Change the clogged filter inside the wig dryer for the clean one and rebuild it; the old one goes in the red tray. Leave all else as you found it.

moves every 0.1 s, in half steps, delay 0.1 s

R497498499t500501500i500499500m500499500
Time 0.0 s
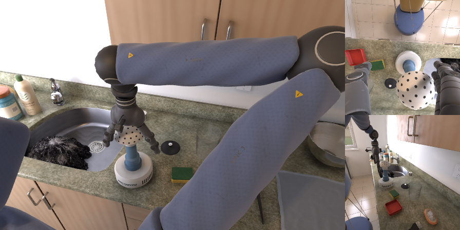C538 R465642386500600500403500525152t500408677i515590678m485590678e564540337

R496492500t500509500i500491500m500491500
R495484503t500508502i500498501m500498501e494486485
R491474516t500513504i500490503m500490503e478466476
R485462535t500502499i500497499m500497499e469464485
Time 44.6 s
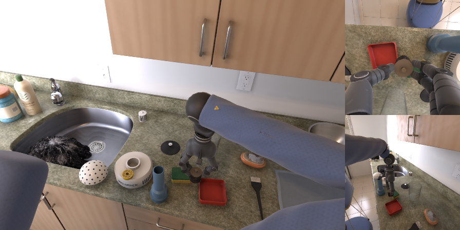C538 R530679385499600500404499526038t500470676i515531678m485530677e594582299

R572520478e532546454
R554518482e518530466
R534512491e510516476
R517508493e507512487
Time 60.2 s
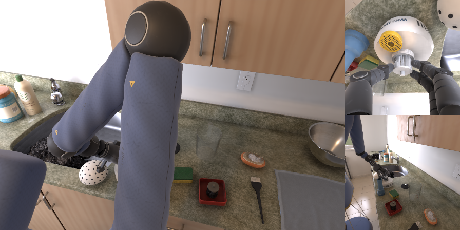C538 R459684406542579546427500568040t500468676i515530678m485530678e492534349

R497498499497494495500t500502500i500499500m500499500
Rt500499500i500501500m500501500
R496498497t500498500i500503500m500503500
R496488497500498500500t500497499i500504500m500504500
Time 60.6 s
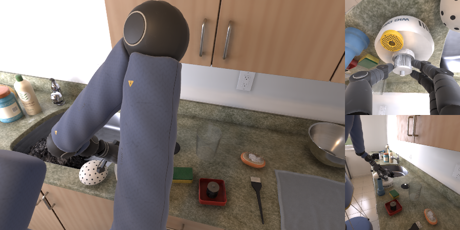C538 R459684406542578546425502566043t500466677i515531678m485532678e491534349

R496476497498498501500t500494500i500507500m500507500
R496468493492496502500t500493500i500507500m500507500
R493468490485492506500t500495500i500506500
R490476485476486510500m500503500e586504474
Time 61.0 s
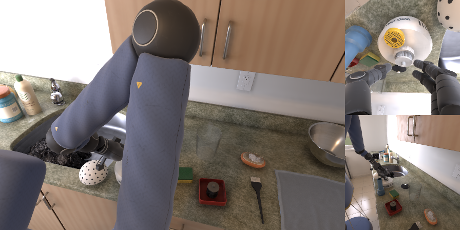C538 R458679405540581543423504564056t500460677i515538678m485538678e496533345

R490486481469482514500e597514482
R490496478467480515500e602524491
R492502477468480517500
R494508476468480517500
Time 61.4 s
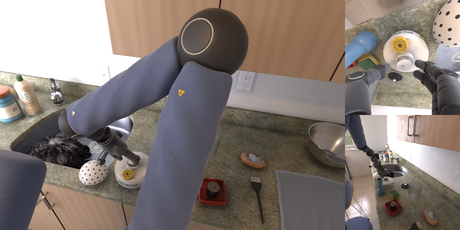C538 R456677400526592529415508552060t500458676i515540678m485540678e515535341

R496514475469480519500
R498522476472478520500
R501528477473478521500e584552514
R502532478475482518500
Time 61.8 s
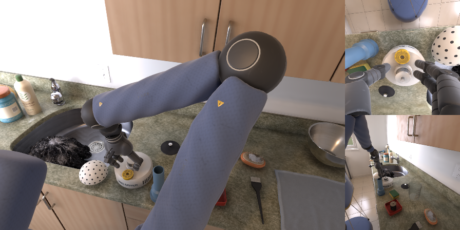C538 R456681395509599511407505535060t500458676i515540678m485540678e534544342

R502532483482486514500
R499528489490492507500
R497520495
R496508497
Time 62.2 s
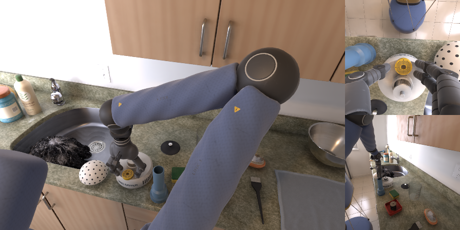C538 R456688392500600500404500526060t500458676i515540678m485540678e545553346

R497500499
hold
hold
R498500501500496500500t500508500i500492500m500491500
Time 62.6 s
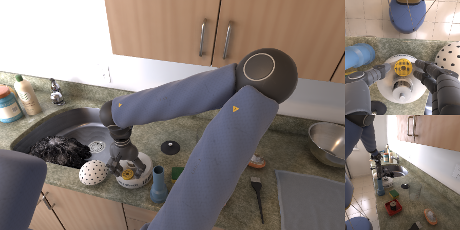C538 R456689392500600500404500527060t500458676i515540678m485540678e545553347

R499500503500492500500t500512500i500489500m500488500
Rt500512500i500489500m500488500
Rt500501500i500499500m500499500
Rt500504499i500497500m500496499
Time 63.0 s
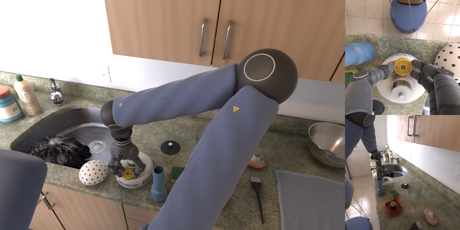C538 R456689392500600500403500523041t500468677i515532678m485531678e545554347

R497498499t500510497i500494499m500493498
R497488499t500514496i500490498m500490497
R497474499t500512496
R497454499t500513496i500489497m500489497e507484467
R496440502e505478459
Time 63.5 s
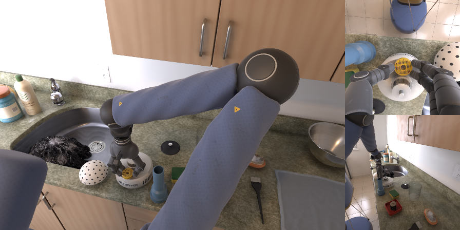C538 R456687392500600500403500523039t500469676i515531678m485530678e546553346

R499440514500502500500e502482470
R502452533500504500500e500490484
R508470550500504500500e496498502
R512484557500504500500e494502510
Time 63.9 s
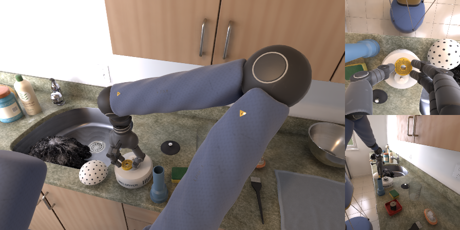C538 R457675396500600500403500525038t500469676i515531678m485530678e545549339

R511494546e496506514
R506502528502502499500
R504506512
R499510503
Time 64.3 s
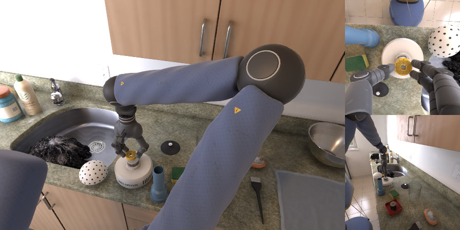C538 R460674406500600500404500527038t500469676i515531678m485530678e544549341

R496510497
R496508497
R497504499
R499502498
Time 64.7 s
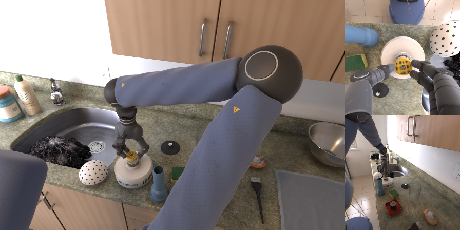C538 R460676407500600500404500527038t500469676i515531678m485530678e544550343

hold
hold
hold
R498498501497500499500
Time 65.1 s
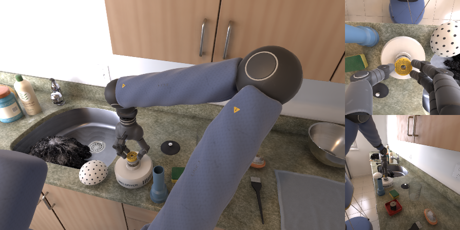C538 R460677406500600501404500527038t500469676i515531678m485530678e545551343

R499500503491500500500
R500502504491500500500
R499506503
R496506497
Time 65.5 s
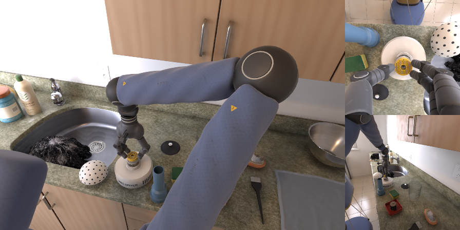C538 R460678407500600496404501527038t500469676i515531678m485530678e544552345

R496508497
R496508497
R497508499
R497506499
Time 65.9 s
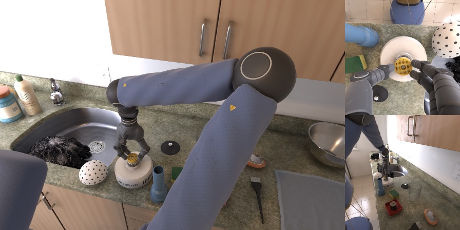C538 R460680407500600496404501527038t500469676i515531678m485530678e544553347

hold
hold
hold
R499498498500496500500t500506499i500494499m500495499e501498497
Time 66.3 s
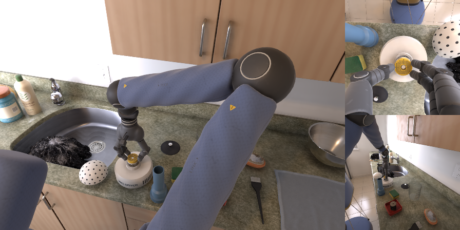C538 R460681407500600496404501527038t500469676i515531678m485530678e544553347

R499498498500492500500t500500499i500499500m500499500e501498497
Rt500499500i500502500m500502500e502500499
R496496497500498500500t500498500i500503500m500503500
R496488497t500497500i500504500m500504500
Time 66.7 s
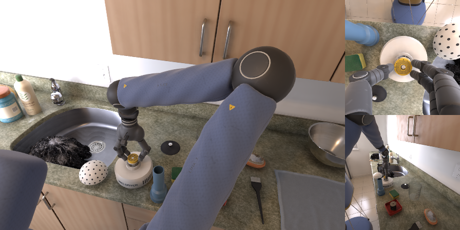C538 R460680407500600496403501523042t500467676i515532678m485531678e544552347

R498474496500496500500t500493500i500507500m500508500
R508458489501476502500t500493500
R520446478501454502500e516476444
R530442468502434504500e518470427
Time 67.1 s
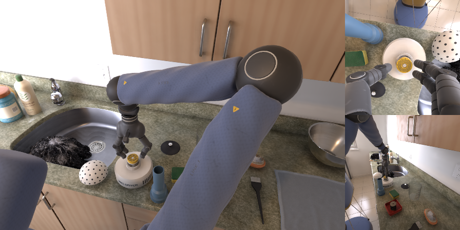C538 R461676406499600496401500516054t500462676i515538678m485538678e545551343

R534444462502418504500e520474423
R537452460501412502500e523480424
R537462462503412501500e521484430
R537470462503414501500e522488434
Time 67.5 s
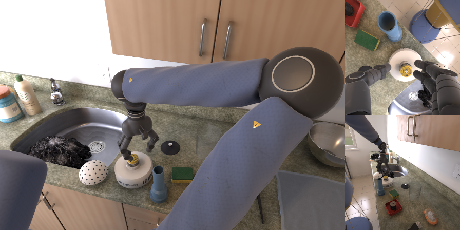C538 R470663398499600498412498452057t500460676i515539678m485539678e549545326

R534474462501416502500e521492437
R534480462500416500500e532506449
R534486462502416499500e553530472
R537490462502414499500e570546483
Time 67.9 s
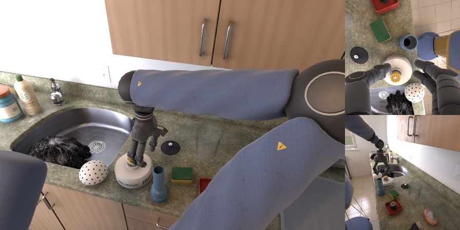C538 R477659390499600499452498413057t500460676i515539678m485539678e554543312

R538496464500416500500e569550488
R532500467500424500500e559546491
R522504473502440499500e541532487
R512504480501460497500
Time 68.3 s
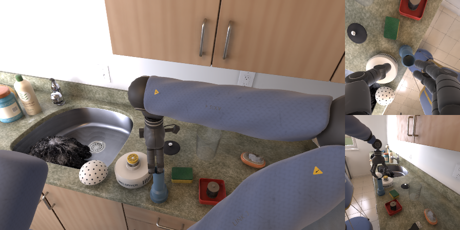C538 R486658383499600500511500401057t500460676i515539678m485539678e568553308

R503502489499478498500
R500502496
R501500497500498500500
hold
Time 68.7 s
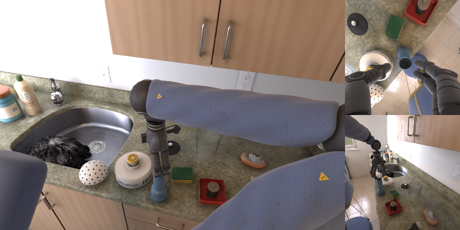C538 R488659380500600500531500405057t500460676i515539678m485539678e571555307

hold
hold
hold
hold
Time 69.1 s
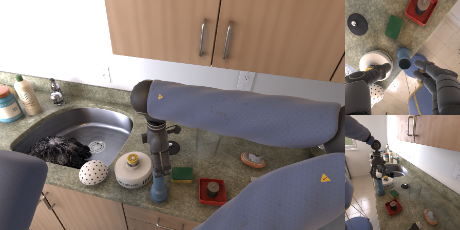C538 R488659380500600500531500405057t500460676i515539678m485539678e571555306

R498510496
R500526496
R500542496e527538533
R500550496e532548542
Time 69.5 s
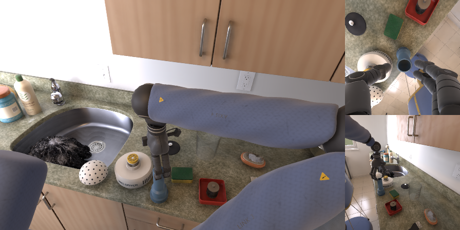C538 R488663380500600500531500405057t500460676i515539678m485539678e572557307

R498542496500498500500e522536529
R496526497
R495510496
hold
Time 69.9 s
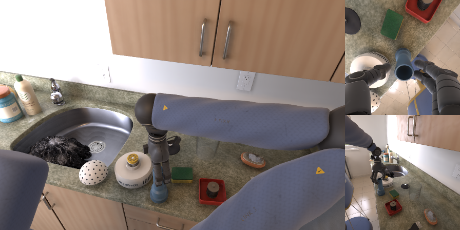C538 R489671379500600500532500405057t500460676i515539678m485539678e576563314

hold
hold
R497498499500496500500t500508500i500492500m500492500
R498498496500492500500t500511500i500488500m500488500
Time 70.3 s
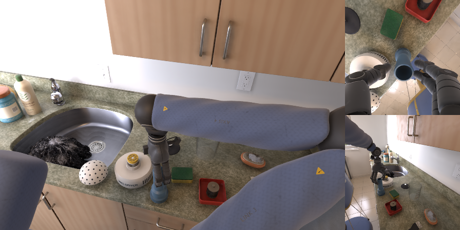C538 R489672379500600500532500405057t500460676i515539678m485539678e576563314

R497498495t500511500i500488500m500488500
Rt500511500i500488500m500488500
Rt500502500i500498500m500499500
R497496499t500510496i500492497m500494497
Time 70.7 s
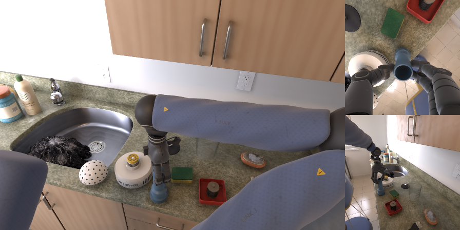C538 R489672379500600500535500406035t500470677i515528679m485527678e577564314

R496486500499498498500t500520492i500485494m500487495
R494472501500490500500t500525490i500480493m500482494
R488450507500468500500i500480493e489480483
R482432514500446500500t500525491i500478493m500481494e475468484
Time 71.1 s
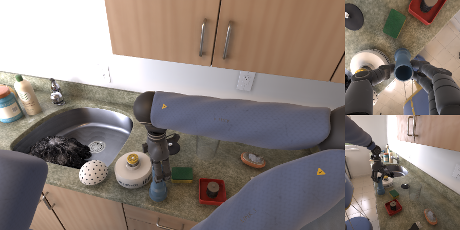C538 R488668379500600500541500409032t500472675i515528678m485526677e576563313

R471424522500428500500t500528489i500476492m500479493e464462492
R463426529500418500500e459462499
R460432535500412500500t500527489e454462507
R457440539500408500500e452462512
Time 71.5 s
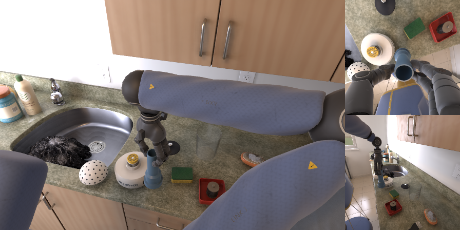C538 R482652385500600500583500445032t500473675i515528678m485526677e568554312

R454448541501408502500e448464517
R447456544501406502500e443466521
R444464548501406502500e440468528
R440476550501408502500e438470533
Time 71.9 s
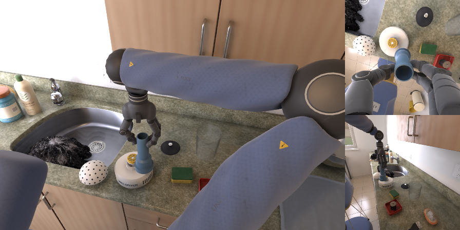C538 R472642395500600499599500512032t500473675i515528678m485526677e555545316

R441486552503412501500
R450494542503428501500
R462502531501450502500
R479508516501472502500
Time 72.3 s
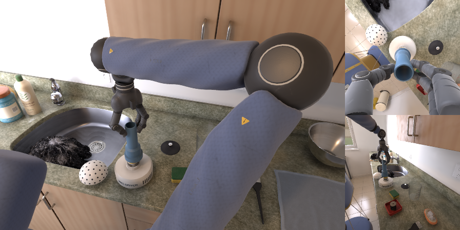C538 R461640405500600499576500565032t500473675i515528678m485526677e541539324

R491512505
R497512499502498499500
R498508496
R496504497
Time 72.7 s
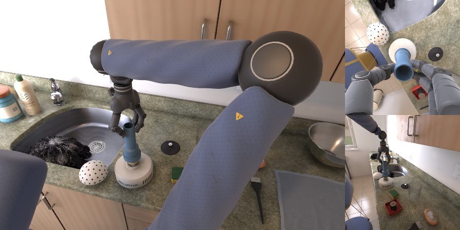C538 R460643407500600500570500571032t500473675i515528678m485526677e539539327

R496502497
R497502499
hold
hold
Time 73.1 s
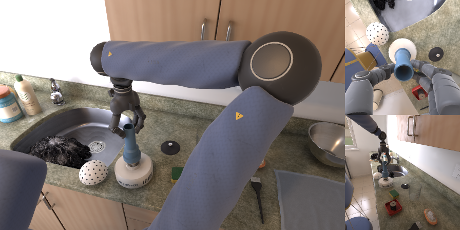C538 R459644407500600500570500571032t500473675i515528678m485526677e540540328

hold
R496498497
R497502495502500499500
R497506495504500500500
R497508495
R497508495502500499500
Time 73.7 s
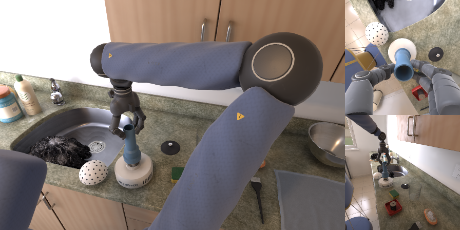C538 R459645406500600501570499571032t500473675i515528678m485526677e540540328

R496508497
R496508497
R496508497
R498508496
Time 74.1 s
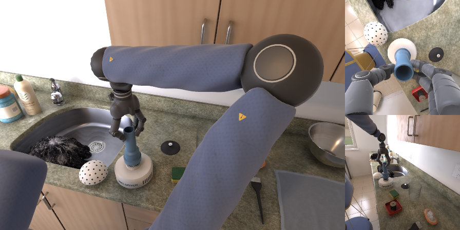C538 R459647406501600502570498571032t500473675i515528678m485526677e541541328

R499508498e503502501
R497508499
R495508498
R497508499
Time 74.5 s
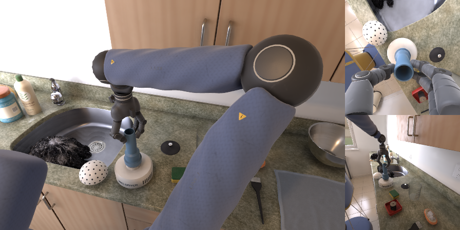C538 R460650406501600502570498571032t500473675i515528678m485526677e541541329

R501506502
R502506504497500504500
R502504504496500505500
R505504504496500505500
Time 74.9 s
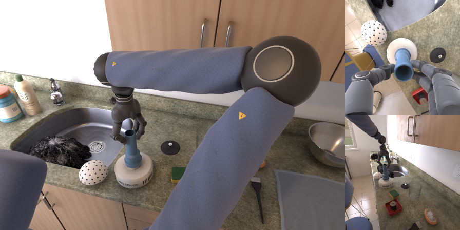C538 R460652406501600502570498571032t500473675i515528678m485526677e543543331

R501504502
R496502497498500501500
R492500493502500499500
R491500491504500495500
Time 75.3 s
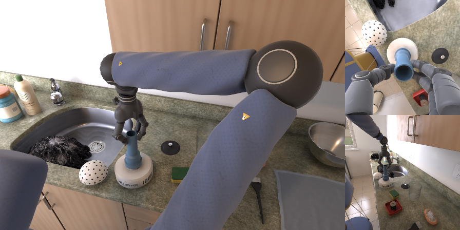C538 R461653407497600499570503571032t500473675i515528678m485526677e544544332

R491500491506500494500
R492502493504500495500
R495502496
R497502499
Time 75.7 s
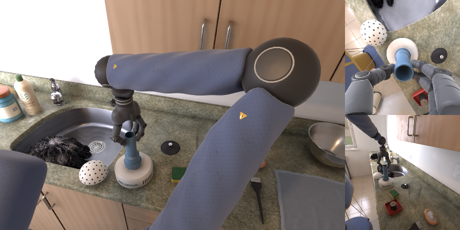C538 R459654406501600502570498571032t500473675i515528678m485526677e542543331

R497502499
hold
hold
R497500499500522500500t500525490i500477492m500481494
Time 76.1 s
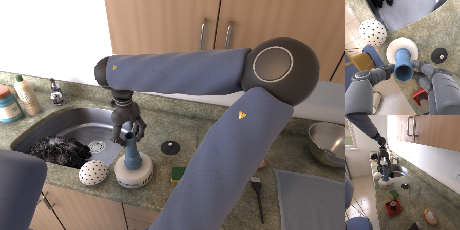C538 R459655406501600502570498571032t500473675i515528678m485526677e542543332

R497502499500548500500t500522492i500479493m500483495
R496502500500570500500t500520493i500481494m500485496e502508512
R496502500499588498500t500518493i500482494m500486496
R496502500501596497500t500518494i500483495m500487497
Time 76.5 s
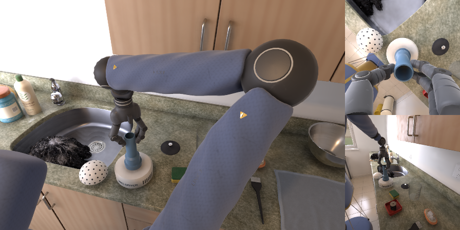C538 R459655406501600502589498546032t500472676i515528678m485526677e543544333

R496502502499598498500t500517495i500484495e507516521
R498502501500598500500m500488497
R498502501500598500500t500516495
R498502501499598498500i500485495e509516520
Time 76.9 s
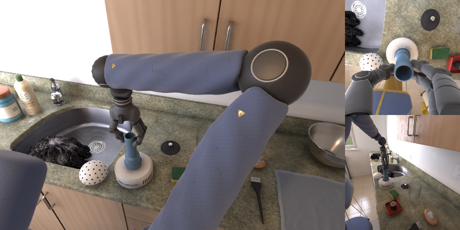C538 R459655406502600500597498476032t500472676i515528678m485526678e544547337

R500502500499598498500
R500502500501600497500m500489497
R500502500499600498500e511518517
R502502499499598498500
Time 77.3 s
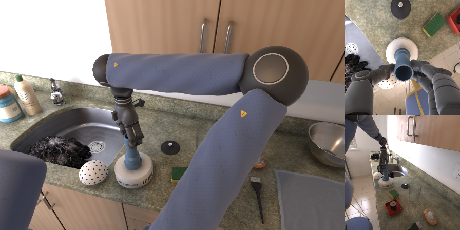C538 R459655407502600499556498417032t500472676i515528678m485526678e546551341

R502502499499598498500
R502502499499598498500e517522516
R503502496499598498500
R503500496499598498500e517520511
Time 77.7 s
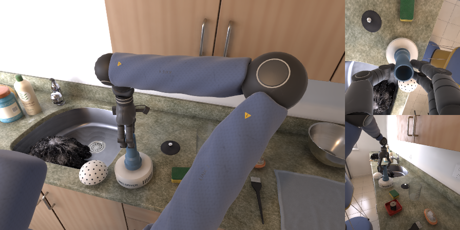C538 R459655407501600498495498400032t500472676i515528678m485526678e549554344

R503502496497596499500
R502502495497596499500e517520511
R502500495499594498500
R502500495499594498500e517520507
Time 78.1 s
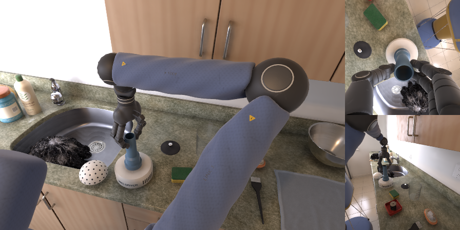C538 R460655407499600498424498435032t500472676i515528678m485527678e552558346

R501500493500594500500
R499500494500592500500e517518507
R499500494497590499500e505498493
R499500494497592499500e500488484
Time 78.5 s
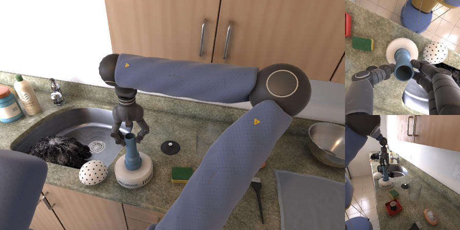C538 R460655407498600500400498499033t500472676i515528678m485527678e555561347

R496500493500592500500e504498491
R496500493500592500500e510510502
R497500495500594500500e511514508
R495500496500588500500
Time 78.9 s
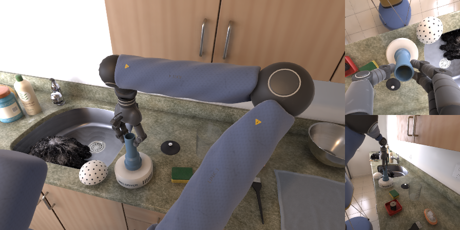C538 R460656406498600501422498562033t500472676i515528678m485527678e555560345

R495500496500556500500
hold
hold
hold
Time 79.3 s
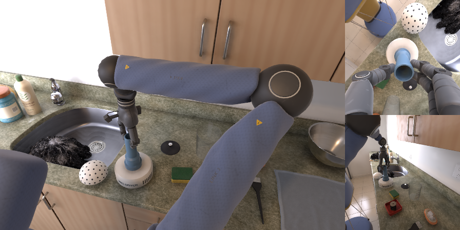C538 R460656406498600502455497589033t500472676i515528678m485527678e556561347

R499498498498504501500t500508498i500492498m500494499e500494491
R500496500498508501500t500501500i500499500m500499500e497488486
Rt500498500i500501500m500501500e500494491
R500498500502498499500t500498500i500503500m500503500
